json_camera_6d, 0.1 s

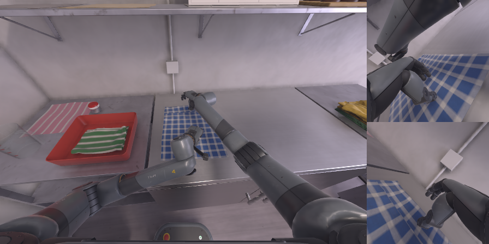R 23 -129 833, -21 37 91, -47 -85 23, 64, tips 17 7 124, 27 87 125, 6 87 125, -16 87 121. L 70 95 638, 10 47 88, -38 83 -40, 43, tips 17 -17 123, 26 -77 124, 6 -77 124, -15 -76 121. Base. Head 0 46. Camera 557, 0 -70 -72
{"right": {"position": [0.023, -0.129, 0.833], "rotation": [-0.857, 0.374, -0.354, -0.469, -0.852, 0.234], "gripper": 0.064, "thumb": [0.017, 0.007, 0.124], "index": [0.027, 0.087, 0.125], "middle": [0.006, 0.087, 0.125], "ring": [-0.016, 0.087, 0.121]}, "left": {"position": [0.070, 0.095, 0.638], "rotation": [0.921, 0.289, -0.261, -0.376, 0.834, -0.403], "gripper": 0.043, "thumb": [0.017, -0.017, 0.123], "index": [0.026, -0.077, 0.124], "middle": [0.006, -0.077, 0.124], "ring": [-0.015, -0.076, 0.121]}, "base": [0.000, 0.000, 0.000], "head": [0.002, 0.800]}

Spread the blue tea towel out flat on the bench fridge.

{"right": {"position": [0.021, -0.128, 0.833], "rotation": [-0.855, 0.374, -0.360, -0.469, -0.854, 0.226], "gripper": 0.064, "thumb": [0.017, 0.006, 0.124], "index": [0.027, 0.087, 0.125], "middle": [0.006, 0.087, 0.125], "ring": [-0.017, 0.088, 0.121]}, "left": {"position": [0.069, 0.095, 0.638], "rotation": [0.921, 0.289, -0.261, -0.376, 0.834, -0.403], "gripper": 0.044, "thumb": [0.017, -0.017, 0.123], "index": [0.026, -0.077, 0.124], "middle": [0.006, -0.076, 0.124], "ring": [-0.015, -0.076, 0.121]}, "base": [0.000, 0.000, 0.000], "head": [0.005, 0.799]}
